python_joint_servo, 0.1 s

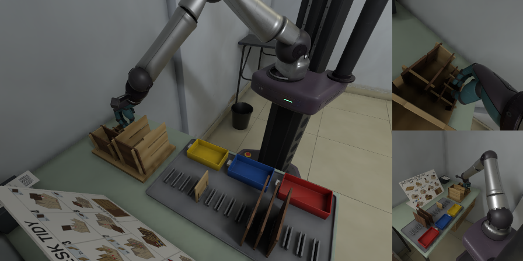R joints 32 55 17 78 -67 36 92, 633 -289 78, 2 5 -100, 43 -90 -4, 14, tips 15 33 124, 23 61 125, 6 63 126, -10 40 66, -21 39 59. Torso joints 681. Base. Camera 766 361 558, -44 -61 -66, -79 61 -5
arm.servo_j([0.566, 0.963, 0.293, 1.360, -1.170, 0.627, 1.608])
arm.gripper.move(0.014)
arm.move_thumb(0.015, 0.033, 0.124)
arm.move_index(0.023, 0.061, 0.125)
arm.move_middle(0.006, 0.063, 0.126)
arm.move_ring(-0.010, 0.040, 0.066)
arm.move_little(-0.021, 0.039, 0.059)
torso.move(0.681)
base.move(0.000, 0.000, 0.000)

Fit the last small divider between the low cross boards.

arm.servo_j([0.609, 0.849, 0.364, 1.359, -1.059, 0.718, 1.461])
arm.gripper.move(0.015)
arm.move_index(0.024, 0.061, 0.125)
arm.move_middle(0.007, 0.062, 0.126)
base.move(0.000, 0.000, 0.001)
